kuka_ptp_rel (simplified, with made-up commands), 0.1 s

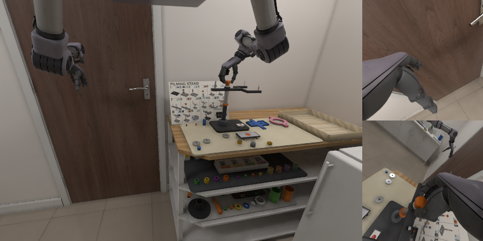R joints 18 39 85 76 -103 -83, 450 -418 306, 0 0 -100, 1 100 0, 31, tips 15 22 124, 22 68 125, 5 69 125, -11 40 63, -27 38 58. L joints 21 21 79 22 -64 -4, 592 425 272, 0 0 -100, -100 0 0, 96, tips 15 12 123, 26 -105 124, 5 -106 125, -16 -106 122, -40 -102 103. Torso joints 788. Base. Camera -480 37 471, 91 -17 -38, -19 -98 1

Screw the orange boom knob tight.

R: PTP_REL {A1 -4.59, A2 2.70, A3 4.43, A4 0.53, A5 8.66, A6 9.92}
R: GRIP(16.1)
R: SET_ring({ring_x 0.0, ring_y 0.0, ring_z -1.0})
L: PTP_REL {A1 0.05, A2 -0.02, A3 -0.04, A4 -0.01, A5 0.01, A6 -0.01}
